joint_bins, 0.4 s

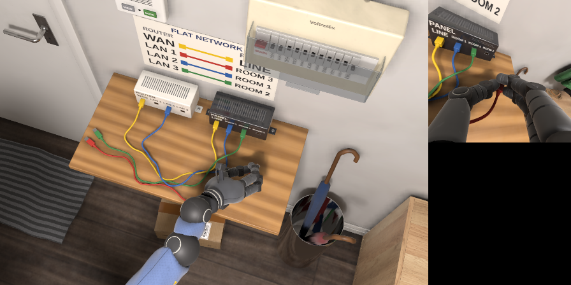R joints -13 14 48 106 -20 -47 90, 535 -864 93, 62 -56 -55, -39 -83 40, 0, tips 0 -12 176, 15 2 175, -15 17 179. Torso joints 922. Base. Camera 34 -766 1432, 40 0 -91, 0 -100 0

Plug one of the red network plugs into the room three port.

131 149 130 103 75 160 134 0 128 128 128 128 128 128 128 128 128 128 128 128 128
